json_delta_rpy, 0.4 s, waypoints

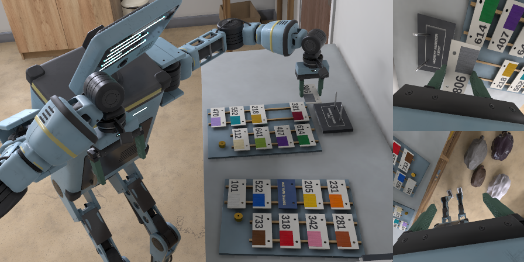R 398 -167 363, 0 0 -100, 0 -100 0, 110. L 347 691 118, 0 0 -100, -69 -72 0, 55. Base. Camera 1186 -592 1088, -61 52 -59, 69 71 -9

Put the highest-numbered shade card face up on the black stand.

{"right": {"position": {"x": -0.1, "y": -0.2, "z": 0.1}}, "left": {"position": {"x": 67.1, "y": 49.0, "z": -10.4}, "rotation": {"roll": 0.5, "pitch": -0.2, "yaw": 0.5}, "grip": 0.43}}
